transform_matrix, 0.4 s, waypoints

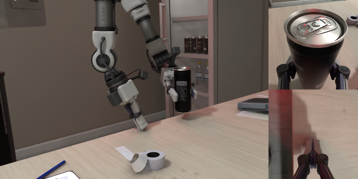R 544 -159 18, 43 4 -90, 71 -64 31, 0. L 667 -73 85, 38 -84 -38, -91 -41 0, 50. Camera 705 -997 311, -20 96 -21, 98 19 -6
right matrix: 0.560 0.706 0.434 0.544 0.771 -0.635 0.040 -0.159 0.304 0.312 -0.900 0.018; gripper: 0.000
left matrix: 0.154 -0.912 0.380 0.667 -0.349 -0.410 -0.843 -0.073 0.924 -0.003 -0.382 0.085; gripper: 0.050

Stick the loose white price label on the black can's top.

right matrix: 0.567 0.717 0.405 0.534 0.767 -0.639 0.057 -0.153 0.300 0.278 -0.912 0.003
left matrix: 0.155 -0.912 0.379 0.668 -0.348 -0.410 -0.843 -0.072 0.924 -0.001 -0.381 0.084; gripper: 0.042
